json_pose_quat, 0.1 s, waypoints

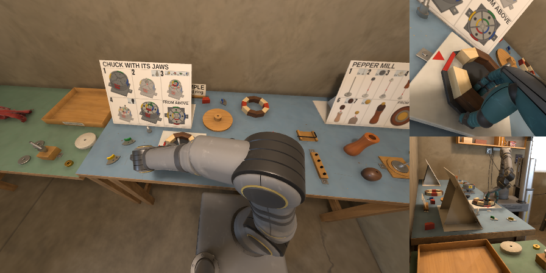R 284 322 890, 0 1 -100, 95 -31 -1, 45, tips 13 10 105, 18 68 105, 3 68 105. Base. Camera 12 166 1430, 59 5 -81, 8 -100 0
{"arm": {"position": [0.284, 0.322, 0.890], "rotation": [0.004, -0.808, -0.589, 0.000], "gripper": 0.045, "thumb": [0.013, 0.010, 0.105], "index": [0.018, 0.068, 0.105], "middle": [0.003, 0.068, 0.105]}, "base": [0.000, 0.000, 0.000]}

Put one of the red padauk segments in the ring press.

{"arm": {"position": [0.285, 0.320, 0.930], "rotation": [0.001, -0.808, -0.589, -0.003], "gripper": 0.046, "index": [0.017, 0.068, 0.105]}, "base": [0.000, -0.001, 0.001]}
